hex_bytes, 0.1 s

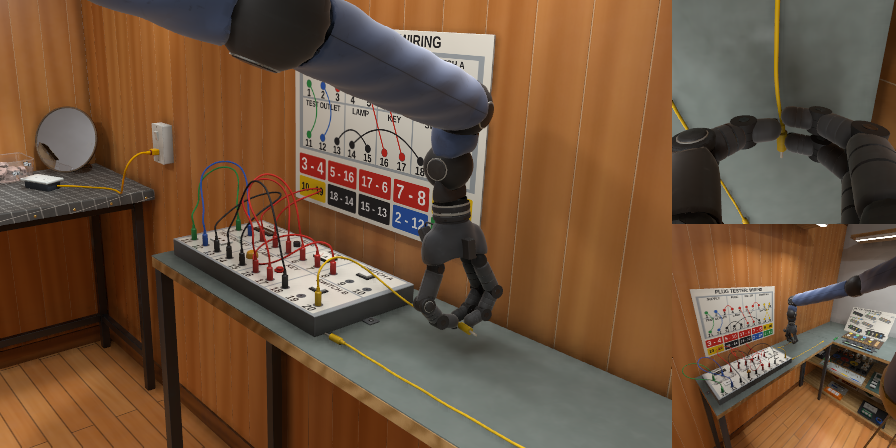R 208 499 1049, 11 99 -9, 89 -6 44, 1, tips 0 -14 159, 15 6 160, -15 12 160. Base. Camera 546, 0 30 95, 100 -1 0

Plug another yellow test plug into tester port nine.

81D7F877B800800800FF5800800800800800800800800800800800800
